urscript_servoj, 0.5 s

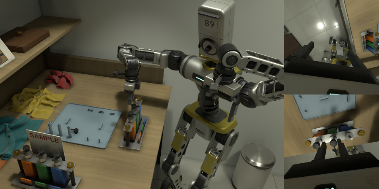R joints 86 63 -71 125 -84 104 114, 352 -245 220, 1 -1 -100, -79 -61 0, 36. L joints 155 43 -122 94 -46 104 -137, 370 236 443, 0 0 -100, 0 -100 0, 110. Torso joints 431. Base. Camera 1060 587 977, -57 -61 -55, -74 67 4
servoj([1.4977, 1.1038, -1.2446, 2.1735, -1.4627, 1.8114, 1.9907]) # right
rq_move(172) # right
servoj([2.6981, 0.7520, -2.1360, 1.6344, -0.7974, 1.8208, -2.3932]) # left
rq_move(0) # left
set_torso([0.431])
set_base([0.000, 0.000, 0.0000])

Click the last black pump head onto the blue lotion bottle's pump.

servoj([1.4393, 1.0759, -1.2922, 1.8217, -1.7046, 1.7481, 1.5595]) # right
